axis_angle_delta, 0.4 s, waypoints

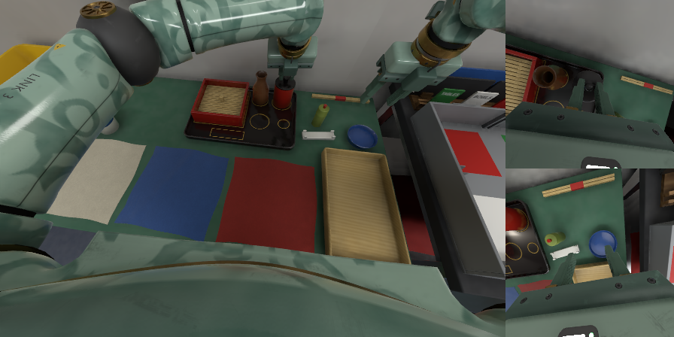R 535 -265 145, 19 1 -98, 0 -100 -1, 54. L 651 -49 110, 45 -5 -89, 1 -100 6, 20. Base. Head 6 64. Camera 177 6 438, 43 4 -90, 10 -100 0

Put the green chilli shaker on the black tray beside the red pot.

right position: 0.0 -0.1 0.1; rotation: -0.77 -0.62 -0.11 0.2
left position: 0.0 0.1 0.1; rotation: 0.93 -0.37 0.01 0.6; gripper: 3.0
base: 0.0 0.0 -0.1
head: 0.0 -0.1
